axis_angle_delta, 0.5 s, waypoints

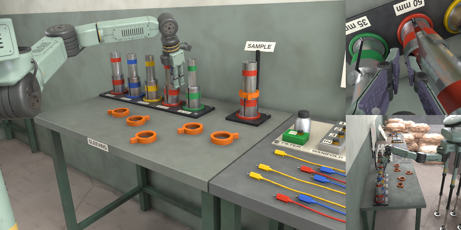R 889 45 106, 32 13 -94, 27 94 23, 12. Base. Camera -59 -757 412, 71 62 -34, 65 -76 -5

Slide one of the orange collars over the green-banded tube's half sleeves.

position: -4.5 -4.4 1.8; rotation: 0.59 0.42 -0.69 13.9
base: 0.0 0.0 0.0
